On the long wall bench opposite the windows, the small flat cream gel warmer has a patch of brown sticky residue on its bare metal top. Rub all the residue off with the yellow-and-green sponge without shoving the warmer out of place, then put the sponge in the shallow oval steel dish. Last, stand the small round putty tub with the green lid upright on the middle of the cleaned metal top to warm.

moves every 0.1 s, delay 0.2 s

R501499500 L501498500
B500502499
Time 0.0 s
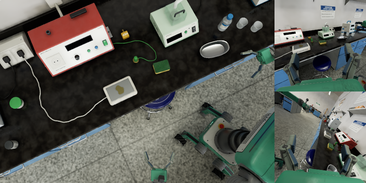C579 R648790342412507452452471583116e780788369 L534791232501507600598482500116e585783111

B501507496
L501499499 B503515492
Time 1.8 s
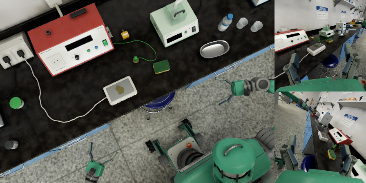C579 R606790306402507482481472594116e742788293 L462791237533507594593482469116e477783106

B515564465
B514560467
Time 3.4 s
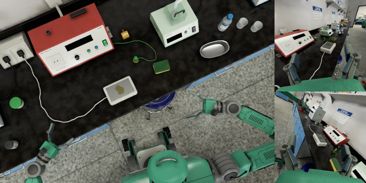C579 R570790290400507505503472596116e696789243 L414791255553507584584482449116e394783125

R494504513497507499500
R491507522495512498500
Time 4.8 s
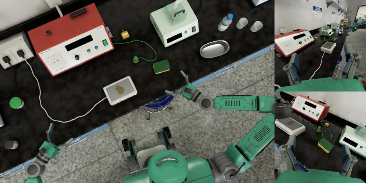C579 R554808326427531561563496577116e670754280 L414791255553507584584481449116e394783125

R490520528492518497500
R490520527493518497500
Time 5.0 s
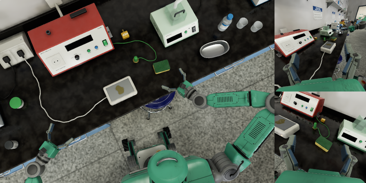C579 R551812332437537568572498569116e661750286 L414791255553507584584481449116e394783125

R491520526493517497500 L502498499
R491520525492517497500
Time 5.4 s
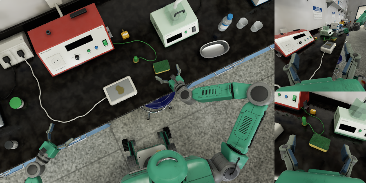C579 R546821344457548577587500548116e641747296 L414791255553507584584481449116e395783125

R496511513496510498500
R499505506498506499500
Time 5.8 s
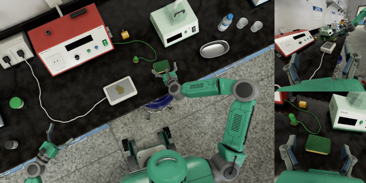C579 R543828351473555579595500532116e626747301 L414791255553507584584481449116e395783125

hold
hold
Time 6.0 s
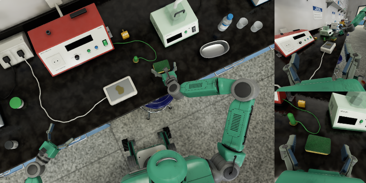C579 R543828352474555579595500531116e625747301 L414791255553507584584481449116e395783125

hold
R502498499
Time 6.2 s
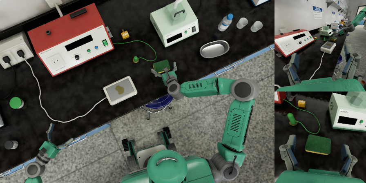C579 R543828352474555579595500532116e625747301 L414791255553507584584481449116e395783125

R503497499
R503497499
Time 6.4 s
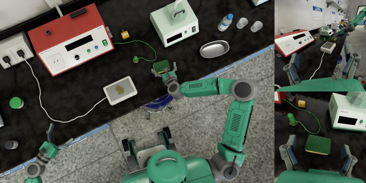C579 R543828352474555579595500532116e625747301 L414791255553507584584481449116e395783125

hold
hold
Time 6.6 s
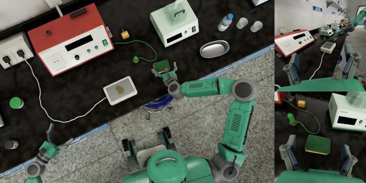C579 R543828352474555579595500532116e626747301 L414791255553507584584481449116e395783125

R500508504
R498517508500501500500e488510506
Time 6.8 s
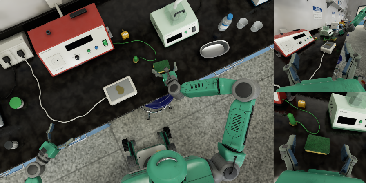C579 R544828352474555579595500532116e626747301 L414791255553507584584481449116e395783125

R497524510
R497525509
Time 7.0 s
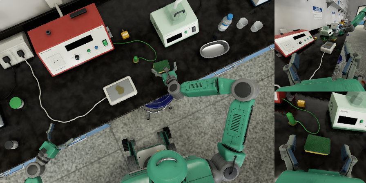C579 R543830353474556579595500531116e625748301 L414791255553507584584482449116e395783125

R499522507
R500517504
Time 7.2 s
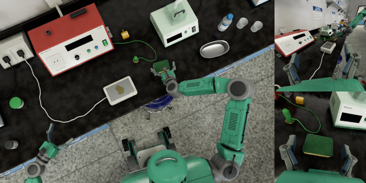C579 R542836355475556579595500531116e622751303 L414791255553507584584481449116e395783125

R501509501
hold
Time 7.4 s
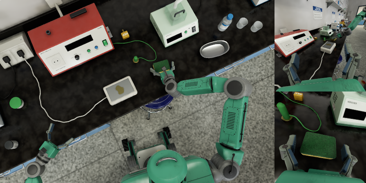C579 R542840357475556579595500531116e621755304 L414791255553507584584481449116e395783125

hold
R501498499500501500460
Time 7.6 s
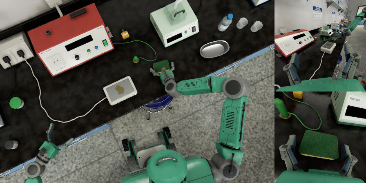C579 R542842357474555579595500531116e620757305 L414791255553507584584481449116e395783125

R501499500500501500460
R501499500500500500460
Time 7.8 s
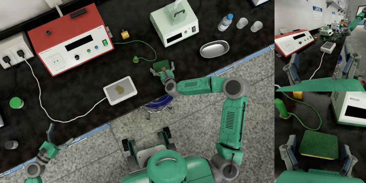C579 R542842357475555579595500531116e620757305 L414791255553507584584481449116e395783125

R501499499500500500460
hold
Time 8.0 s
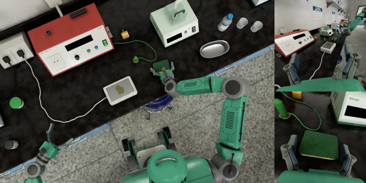C579 R542842357475556579595500530104e620757305 L414791255553507584584481449116e395783125

hold
hold
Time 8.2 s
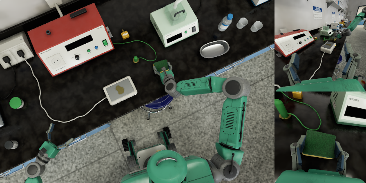C579 R542842357475555579595500530078e620757305 L414791255553507584584482449116e395783125

R501499500500499500494
R501498499
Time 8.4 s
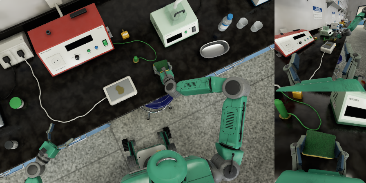C579 R542842357475555579595500530075e620757305 L414791255553507584584481449116e395783125

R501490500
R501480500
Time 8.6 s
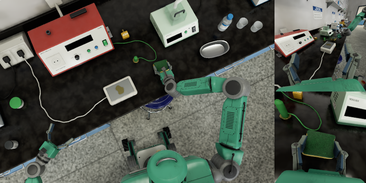C579 R542842357475555579595500531073e620757305 L414791255553507584584481449116e395783125

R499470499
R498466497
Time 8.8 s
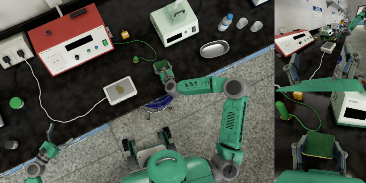C579 R542839357475555579595500531073e620756305 L414791255553507584584481449116e395783125

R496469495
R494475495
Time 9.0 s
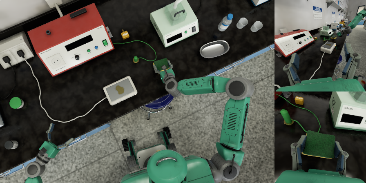C579 R541833357475555579595500531077e621752303 L414791255553507584584481449116e395783125

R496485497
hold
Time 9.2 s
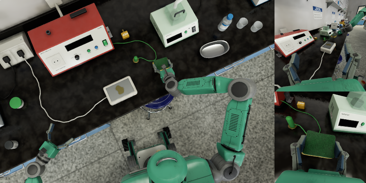C579 R540827356475556579595500531078e622747302 L414791255553507584584481449116e395783125

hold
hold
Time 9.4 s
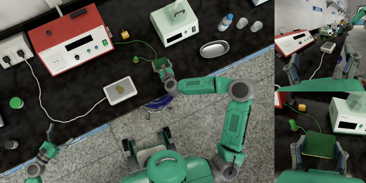C579 R539825355475556579595499531078e621745301 L414791255553507584584481449116e395783125

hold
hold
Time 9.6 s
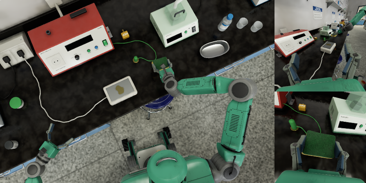C579 R539825355475556579595499531078e621745301 L414791255553507584584481449116e395783125

R490498493500497501500
R478497485500494501500
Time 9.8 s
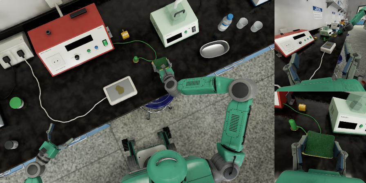C579 R539825355475556579595499531073e621745301 L414791255553507584584481449116e395783125

R466496478500491500500e478495501
R460496475500488500500
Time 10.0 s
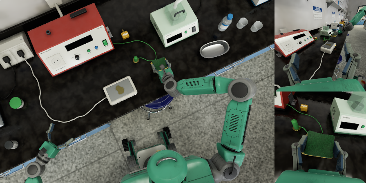C579 R536825354472555578594500533073e621745301 L414791255553507584584482449116e395783125

R457496474500487500500
R458496473500487500500
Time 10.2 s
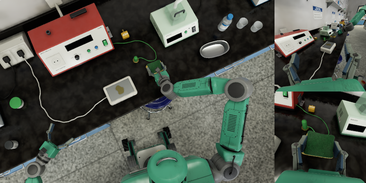C579 R528824349467556576592500540072e617744301 L414791255553507584584481449116e395783125

R457495473500487500500
R457496473500487500500
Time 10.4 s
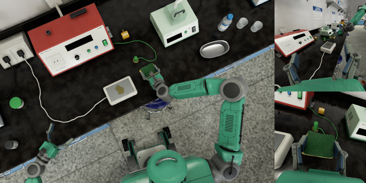C579 R519824343460556573587500549072e611744301 L414791255553507584584481449116e395783125

R457496472500487501500
R458496472500487501500e471499497
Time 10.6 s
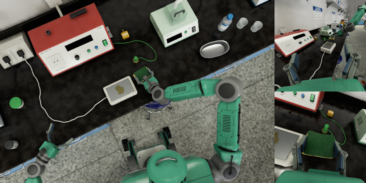C579 R510823337453556569582499557072e606744301 L414791255553507584584481449116e395783125

R457495473500487501500e470498496
R458496474500487500500
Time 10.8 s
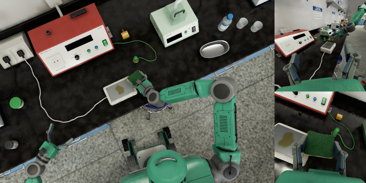C579 R500822331447556564577500564072e601744301 L414791255553507584584481449116e395783125

R463502476500488500500
R469508479500490500500
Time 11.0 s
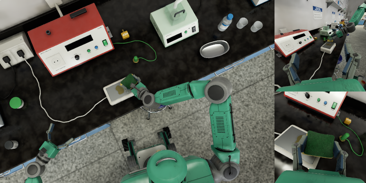C579 R491822325441555558570500571072e594743300 L414791255553507584584481449116e395783125

R480511486500493501500
R490511492
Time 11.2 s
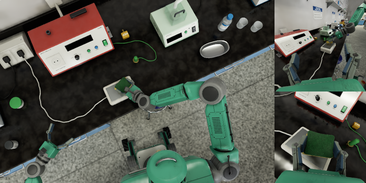C579 R483823320436556553564500577072e589744299 L414791255553507584584481449116e395783125

R497512496
R500511498500499500500
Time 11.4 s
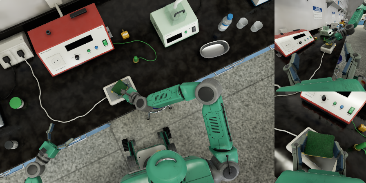C579 R479826318434556551561500579072e585747299 L414791255553507584584481449116e395783125

R502508499
hold
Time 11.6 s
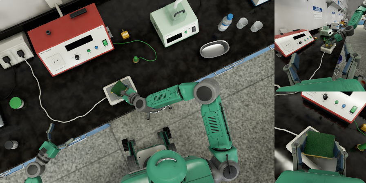C579 R478828317434555550560500580073e584749300 L414791255553507584584482449116e395783125

hold
hold
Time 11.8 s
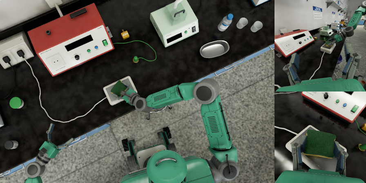C579 R478829317433555550560500580073e584751300 L414791255553507584584482449116e395783125

hold
hold
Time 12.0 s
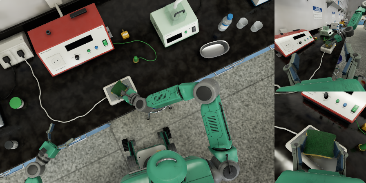C579 R478829317433555550560500580073e584751300 L414791255553507584584482449116e395783125

hold
hold
